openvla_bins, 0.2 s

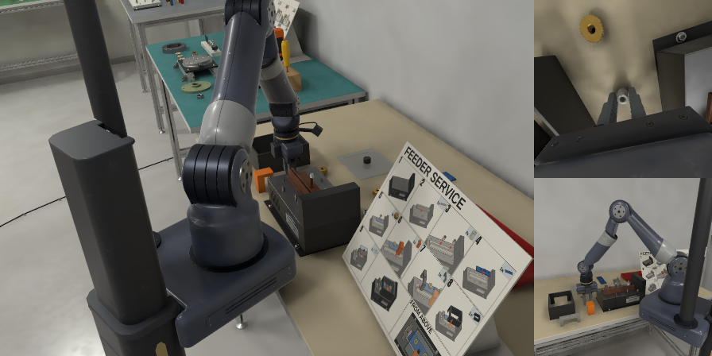R 67 -2 1580, 10 87 48, 31 43 -85, 22. Base. Camera 1629, -10 -87 -48

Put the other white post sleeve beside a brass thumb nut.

128 127 128 128 128 128 60 128 128 128
